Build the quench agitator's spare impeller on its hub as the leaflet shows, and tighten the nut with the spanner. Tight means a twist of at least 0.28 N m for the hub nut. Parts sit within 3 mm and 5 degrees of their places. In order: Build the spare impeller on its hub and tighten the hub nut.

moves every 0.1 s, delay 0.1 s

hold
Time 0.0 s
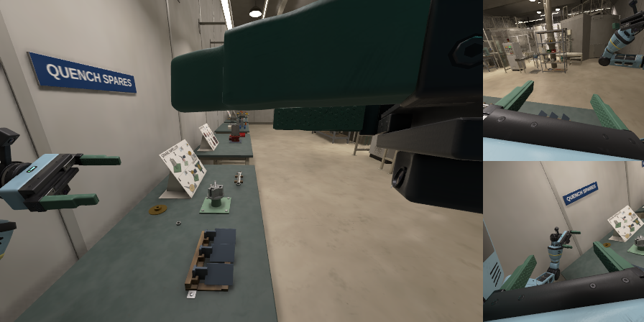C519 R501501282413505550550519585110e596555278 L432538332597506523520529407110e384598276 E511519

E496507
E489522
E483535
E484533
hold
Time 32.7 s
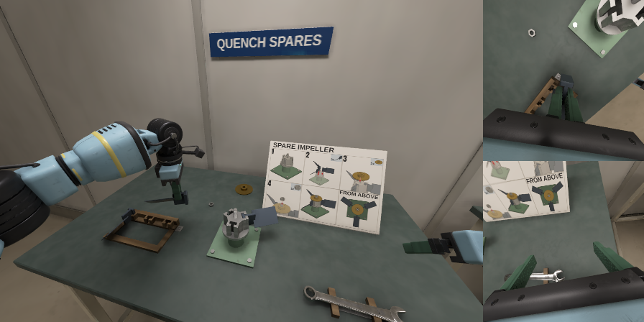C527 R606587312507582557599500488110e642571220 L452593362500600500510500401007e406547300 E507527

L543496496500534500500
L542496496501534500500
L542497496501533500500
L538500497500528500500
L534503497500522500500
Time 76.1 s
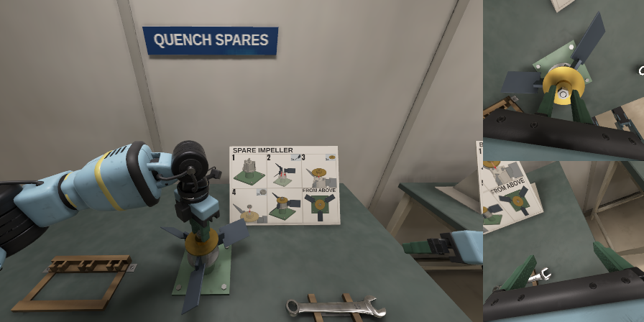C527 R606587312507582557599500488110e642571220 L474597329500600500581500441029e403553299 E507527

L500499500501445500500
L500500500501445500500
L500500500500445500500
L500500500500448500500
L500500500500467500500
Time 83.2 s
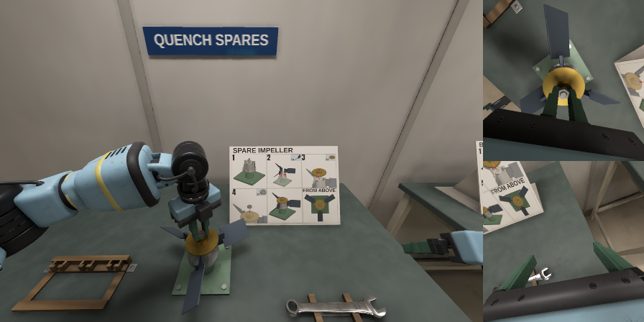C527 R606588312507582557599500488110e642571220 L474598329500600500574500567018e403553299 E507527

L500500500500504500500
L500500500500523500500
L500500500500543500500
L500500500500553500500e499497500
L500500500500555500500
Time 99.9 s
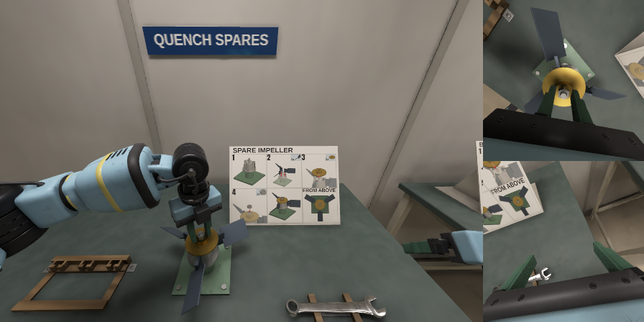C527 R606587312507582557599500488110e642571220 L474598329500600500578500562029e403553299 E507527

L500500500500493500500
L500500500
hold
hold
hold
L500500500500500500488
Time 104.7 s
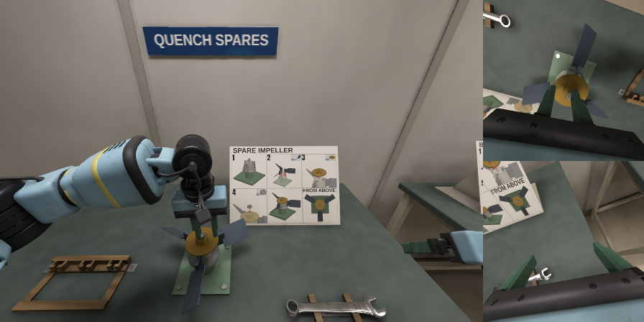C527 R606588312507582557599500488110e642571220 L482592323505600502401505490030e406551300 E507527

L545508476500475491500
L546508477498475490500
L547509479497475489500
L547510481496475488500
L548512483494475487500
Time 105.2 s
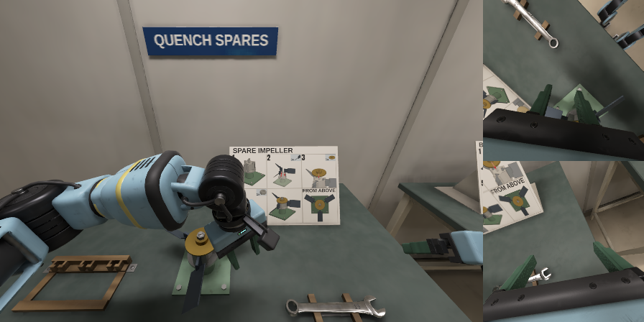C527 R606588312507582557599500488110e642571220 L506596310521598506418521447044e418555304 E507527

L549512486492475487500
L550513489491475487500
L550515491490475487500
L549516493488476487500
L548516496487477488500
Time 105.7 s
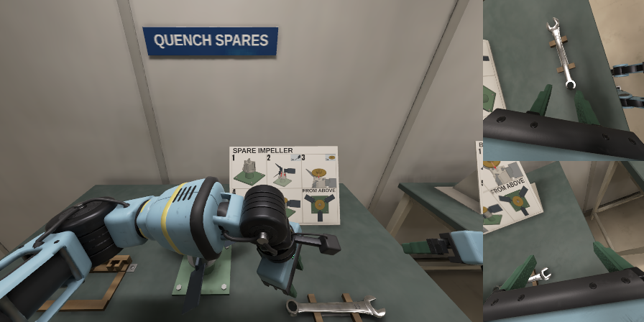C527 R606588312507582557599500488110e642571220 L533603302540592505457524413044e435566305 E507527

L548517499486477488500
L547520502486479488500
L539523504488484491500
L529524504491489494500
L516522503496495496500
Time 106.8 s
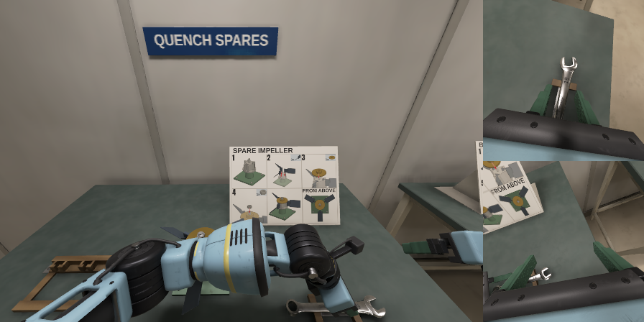C527 R606588312507582557599500488110e642571220 L563619302559581501501500400044e453584298 E507527

L500515495
L500517495
L499516498
L499514500
L500512500
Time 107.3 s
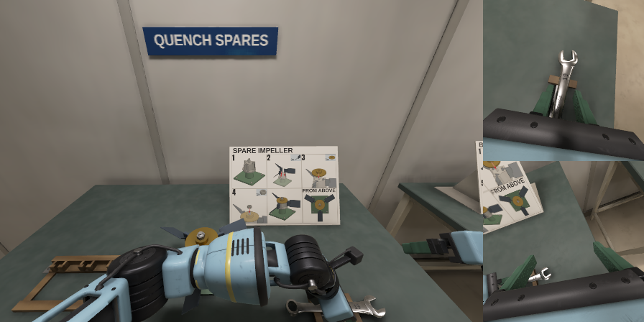C527 R606588312507582557599500488110e642571220 L563626301558581501501500400038e453587296 E507527

L500507500
L500502500500501500500
L500500500
L500500500500500500462
hold
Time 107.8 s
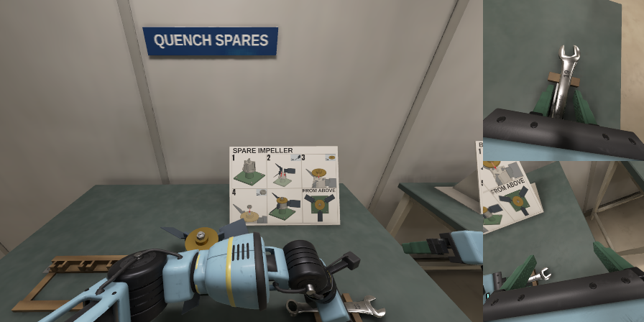C527 R606588312507582557599500488110e642571220 L563629301558581500501500400038e453589295 E507527

hold
hold
hold
hold
hold
L500500498499500500510
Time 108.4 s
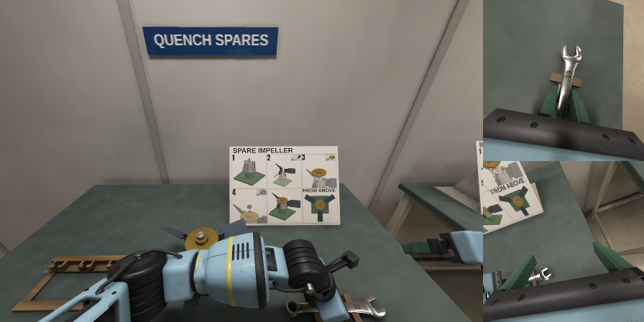C527 R606588312507582557599500488110e642571220 L563629301558581501501500400023e453589295 E507527

L500500499500500501507
L500498500500502500500
L499496500499504499500
L499497501499503500500
hold
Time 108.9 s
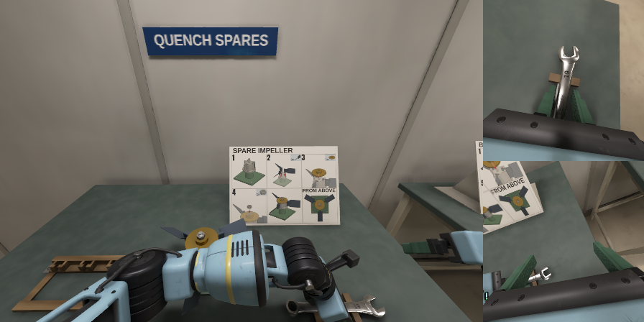C527 R606588312507582557599500488110e642571220 L562628301559581498498500400030e453588296 E507527

hold
L500501500500500500469
hold
L500500500
hold
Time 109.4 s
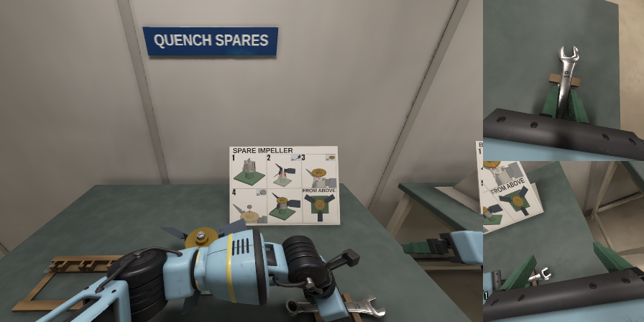C527 R606588312507582557599500488110e642571220 L563628301558581498497500400020e453588296 E507527

hold
hold
L500489500
L499478500
L493470500
L484466501499499500500
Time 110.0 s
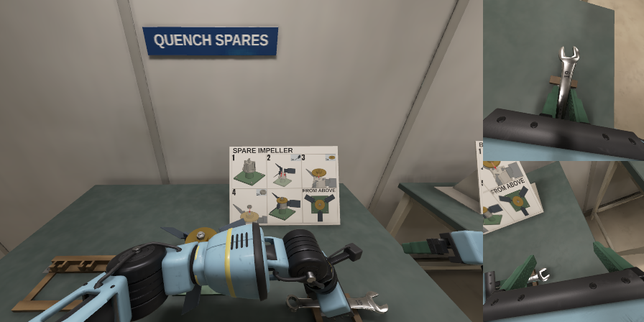C527 R606588312507582557599500488110e642571220 L562622301558581498497500400020e453586297 E507527

L472467503499498500500
L461471505498497501500e465486510
L455475505498496501500e459487508
L454477505498496501500
L453479505498497500500
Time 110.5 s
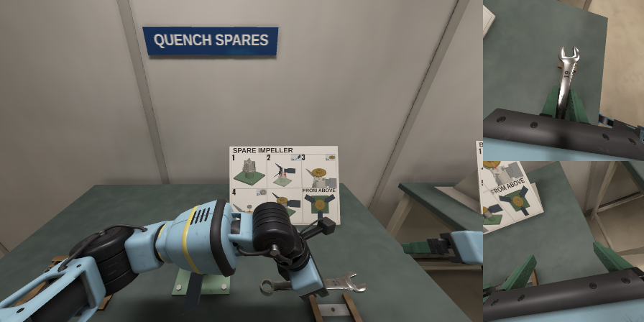C527 R606588312507582557599500488110e642571220 L543607303558582500503497400020e438579301 E507527

L452480505498497500500
L451482505499496500500
L451483506499496501500
L451485506499497500500
L450486506499497500500
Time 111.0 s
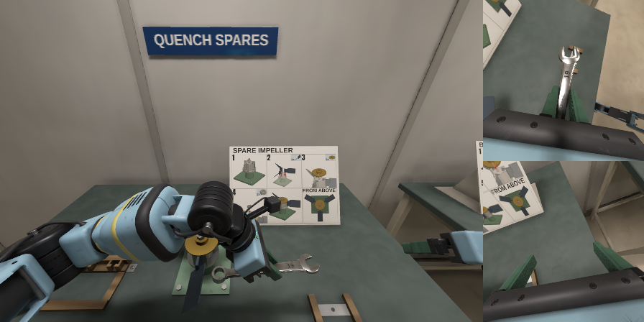C527 R606588312507582557599500488110e642571220 L517596306557582502510495401020e414574300 E507527

L449489506500496500500
L449490506500496500500
L450492506500497500500
L449493506500497500500e455489471
L448496506501497500500
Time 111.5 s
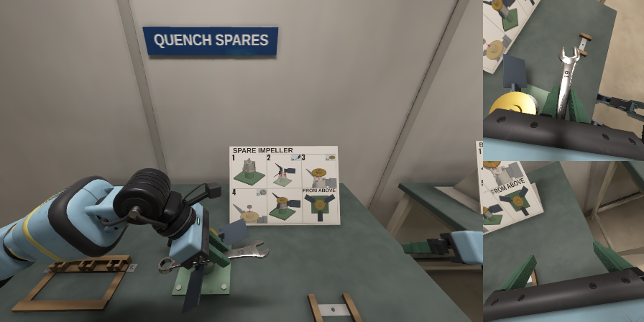C527 R606588312507582557599500488110e642571220 L490591310557582506516495401020e390571289 E507527

L449497506501497500500
L449500506501497500500
L449501506501497500500
L449503506501497500500
L451505507502497500500
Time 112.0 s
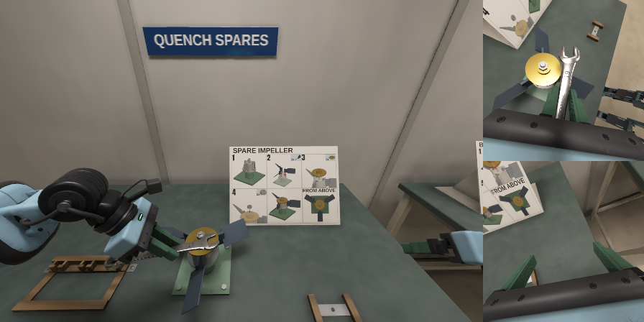C527 R606588312507582557599500488110e642571220 L462591313557581511522498402020e368565269 E507527

L458510508502497501500
L469513509501497501500
L488513509
L504511508
L508507506
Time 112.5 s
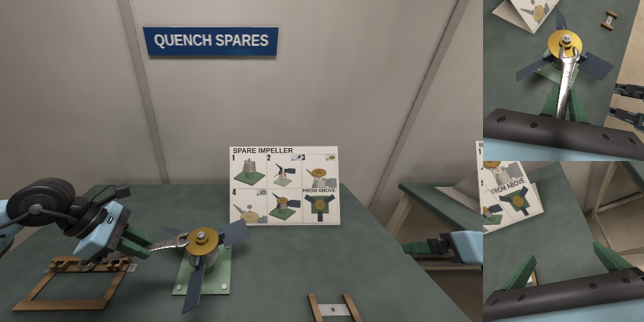C527 R606588312507582557599500488110e642571220 L447597318556581515526499403020e360561255 E507527

hold
hold
hold
hold
L501498502500503500500
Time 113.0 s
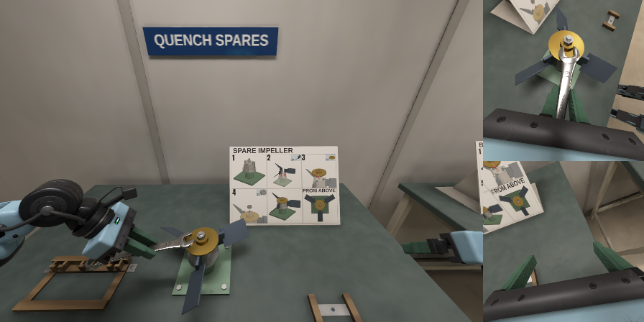C527 R606588312507582557599500488110e642571220 L448598319556581515526500403020e361563258 E507527

L501498504500506499500
L501498506500506499500
L502498505500505500500
hold
hold
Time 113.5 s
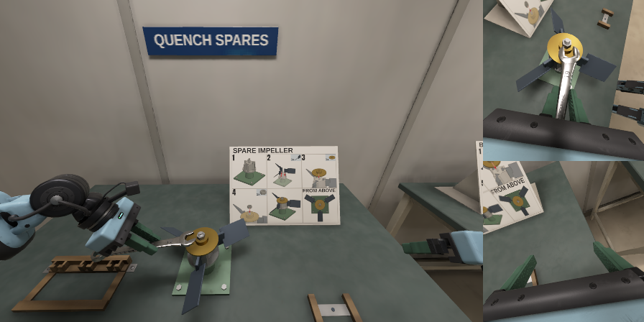C527 R606588312507582557599500488110e642571220 L449597321558581510517500402020e363564260 E507527

hold
L500500501
L502501502
L503501502
L504501502
L504500502e502498504
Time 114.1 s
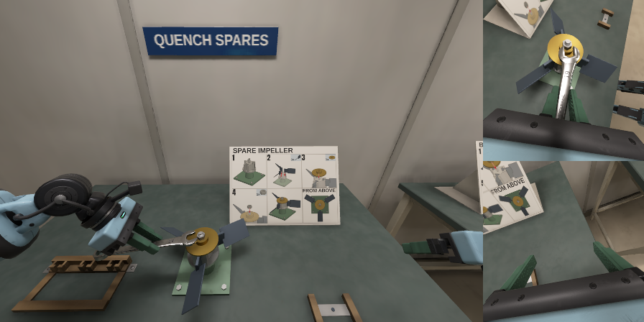C527 R606588312507582557599500488110e642571220 L450597321558581510518499402020e364565262 E507527

L503500503
L502499503
L502500503
L503500503
L504500503
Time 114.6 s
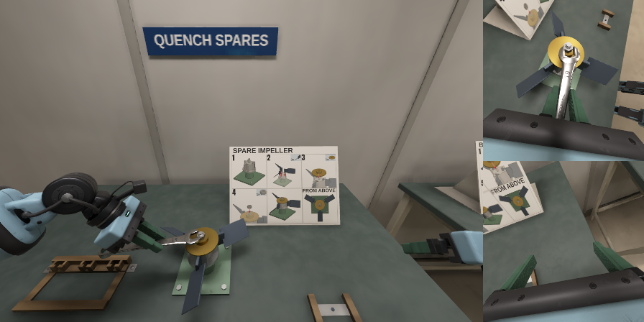C527 R606588312507582557599500488110e642571220 L451598323558581509517499401020e365565264 E507527

L504499503
L504499502
L505500502
L505500502
L504500502
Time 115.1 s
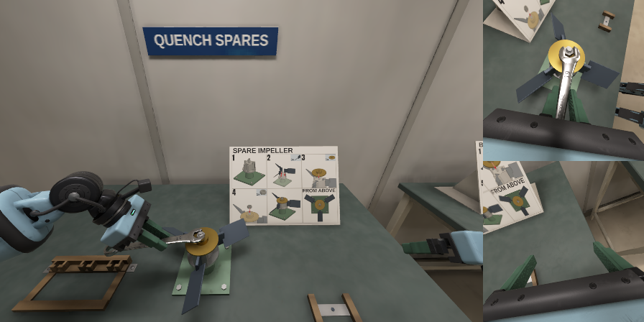C527 R606588312507582557599500488110e642571220 L454598324558581510517500402020e367566266 E507527

hold
L500499500
hold
hold
L499499504500507500500
L499499509500513500500
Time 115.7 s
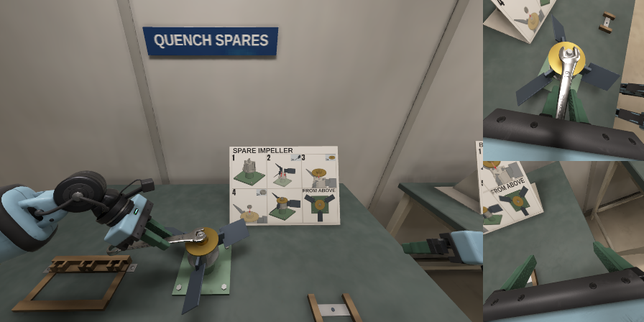C527 R606588312507582557599500488110e642571220 L455598324558581509516500401020e367566267 E507527

L500500510500515500500
L500500510500514500500
L501500510500514500500
L501500510500513500500
L502500508501511500500
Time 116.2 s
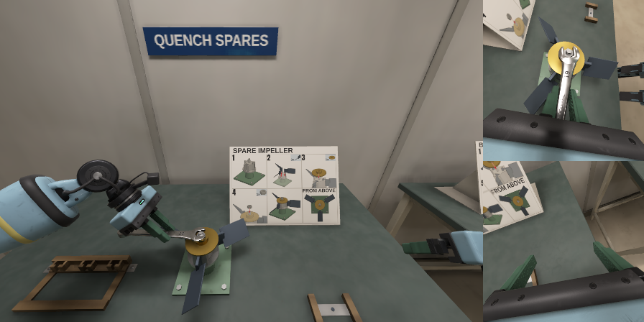C527 R606588312507582557599500488110e642571221 L454598330558581493490499401020e373569274 E507527

L502500507501509500500
hold
hold
hold
L496500499501499500500
L491499497501496500500
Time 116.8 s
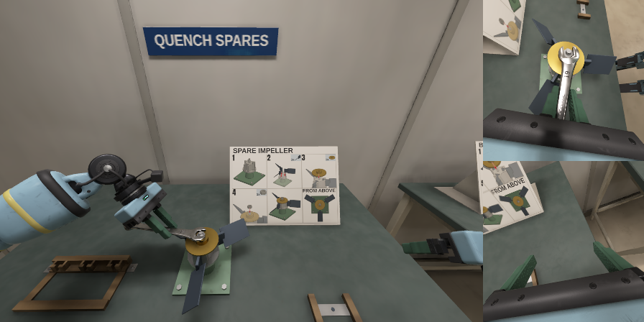C527 R606588312507582557599500488110e642571221 L454598332557581488480499402020e377570278 E507527

L481497496
L478493495
L492488489499500500500
L511485482498500501500
L530487478497499502500
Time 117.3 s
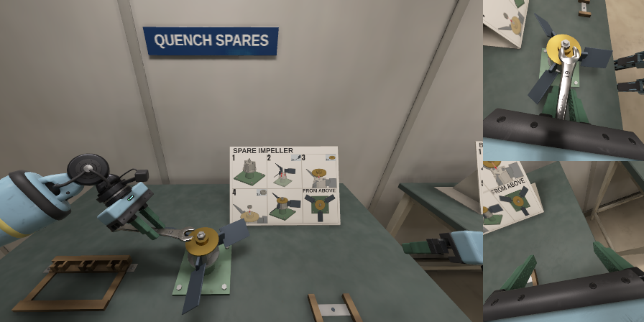C527 R606588312507582557599500488110e642571220 L448595328558581490484500401020e372568273 E507527

L542492476497498502500
L548496477498497501500e515501517
L549497479498496501500e517500519
L549499480498496501500
L550501481499496501500
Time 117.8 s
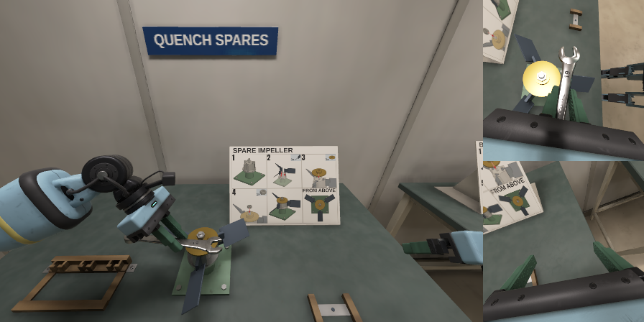C527 R606588312507582557599500488110e642571220 L469591316555583489488495401020e378567280 E507527

L551503482499496501500
L551504484500496501500
L550506486500497501500
L551509487500497500500
L551511488501497500500
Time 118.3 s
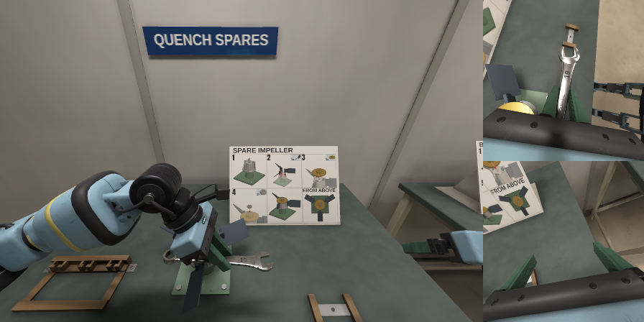C527 R606588312507582557599500488110e642571220 L497593307554584492495493400020e396570293 E507527

L551512490501497500500
L551513492501498499500e544504513
L550516493502498499500
L550518495502498499500
L549520496502498499500
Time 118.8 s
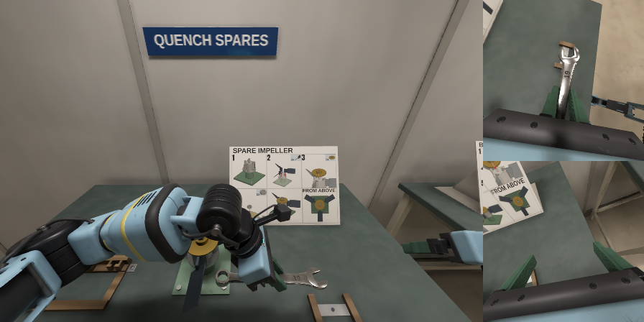C527 R606588312507582557599500488110e642571220 L525600301554584496500495400020e420574301 E507527

L549521498502499499500
L548522500502500498500
L548524502502500498500
L544526503502500498500
L534528503502500498500
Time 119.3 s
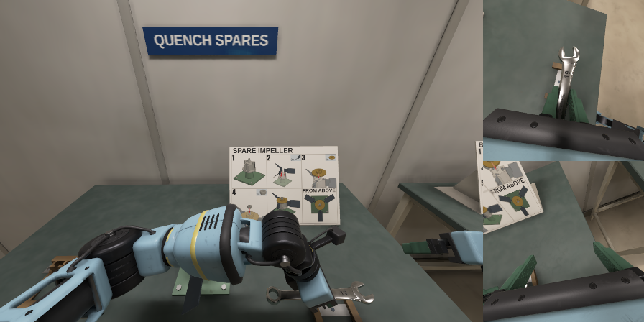C527 R606588312507582557599500488110e642571220 L552612300556583499501498400020e444579301 E507527

L522528503
L510524502501500499500
L502520502
L499516501
L499512501
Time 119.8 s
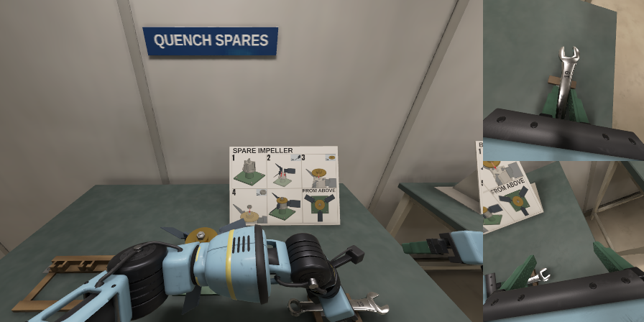C527 R606588312507582557599500488110e642571220 L563625300558582501501500400020e453586297 E507527

L499506501
hold
hold
L500501500500500500520
hold
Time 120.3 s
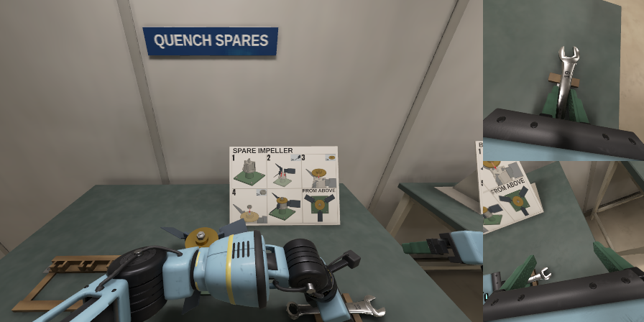C527 R606588312507582557599500488110e642571220 L563628301558581501501500400020e453587296 E507527

hold
hold
L498494500
L495484500
L491473500
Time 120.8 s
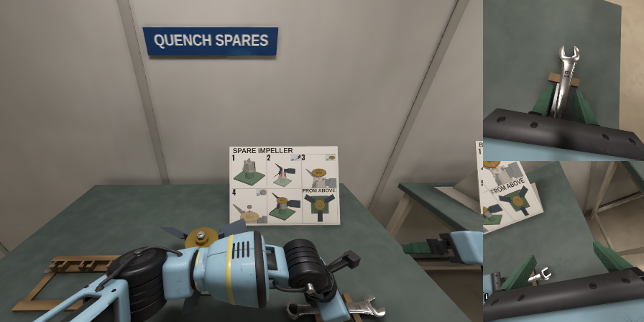C527 R606588312507582557599500488110e642571220 L562628301558581501501500400040e453587296 E507527

L488464500
L487457500
L488452500
L488452499
L489454499
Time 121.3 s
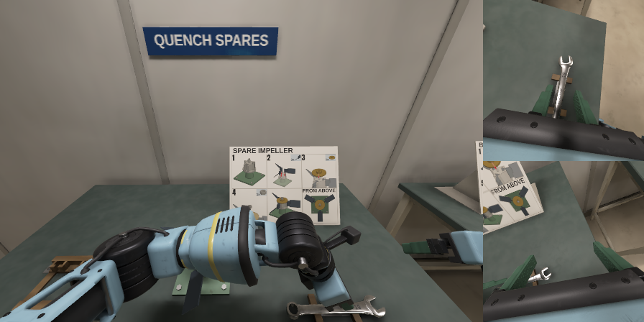C527 R606588312507582557599500488110e642571220 L556608301558581501501500400040e448578301 E507527

L491463499
L494473500
L496484500
L498493500
hold
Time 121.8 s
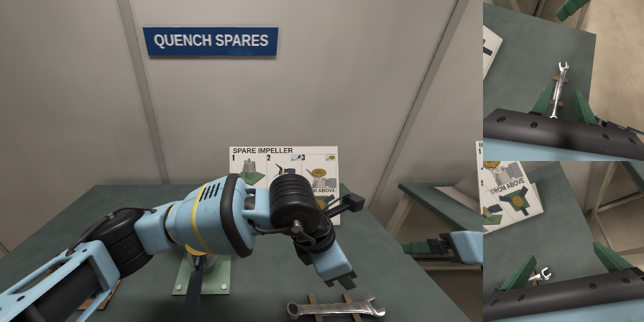C527 R606588312507582557599500488110e642571220 L552590300558581501501500400040e446569304 E507527

hold
hold
hold
hold
hold
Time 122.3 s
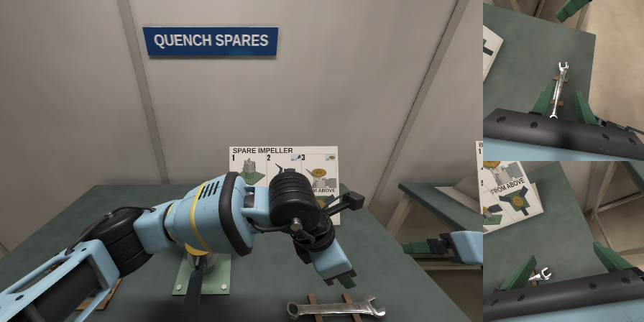C527 R606588312507582557599500488110e642571220 L552590300558581501501500400040e446569304 E507527

hold
hold
hold
hold
hold
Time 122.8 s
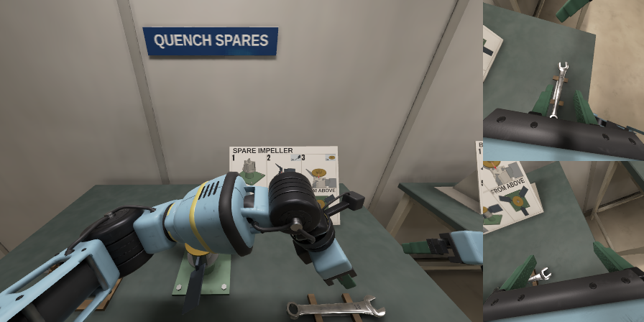C527 R606588312507582557599500488110e642571220 L552590300558581501501500400040e446569304 E507527

done
